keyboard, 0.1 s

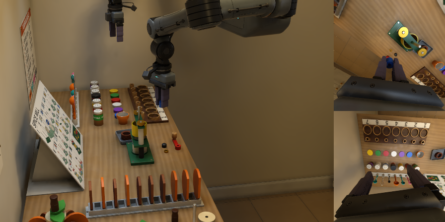R -234 524 2088, 0 100 0, 41 0 -91, 94. L -12 638 1545, 0 100 0, -67 0 74, 20. Base. Camera 868, 0 40 92, 100 -1 0

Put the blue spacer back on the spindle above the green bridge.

L> a6 r6 w1 q4 x20
